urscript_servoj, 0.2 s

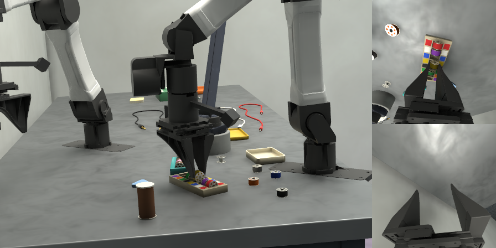R joints 12 24 75 81 90 11, 388 -220 921, 0 0 -100, -2 100 0, 75. L joints 46 2 122 55 87 -69, 260 142 834, -3 -4 -100, 91 -41 -1, 19. Camera 1172 770 1137, -80 -57 -19, -57 82 -6
servoj([0.2127, 0.4234, 1.3081, 1.4066, 1.5677, 0.1917]) # right
rq_move(0) # right
servoj([0.7945, 0.0393, 2.1294, 0.9650, 1.5201, -1.2021]) # left
rq_move(189) # left

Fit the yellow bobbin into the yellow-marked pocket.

servoj([0.7945, 0.0463, 2.1294, 0.9650, 1.5201, -1.2021]) # left
rq_move(201) # left
